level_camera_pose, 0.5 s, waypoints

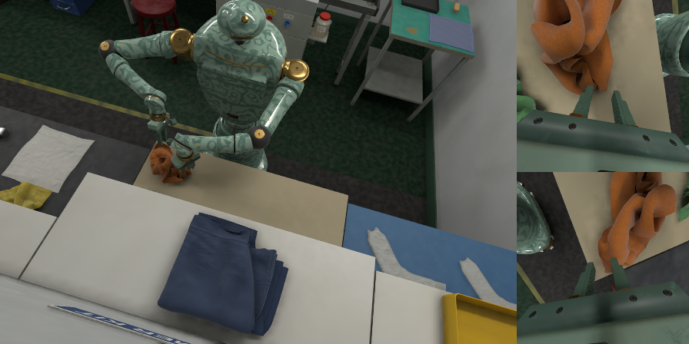R -331 1149 734, 0 94 -34, -30 -32 -90, 29. L -199 1152 594, -3 100 1, 77 2 64, 34. Base. Camera 1198, 9 89 46, 99 -10 0
R417787434500594466470468410029 L450788398497600501577502564034 B500500500

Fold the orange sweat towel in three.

R417792431500593464470466411029 L450795398500600500577500564034
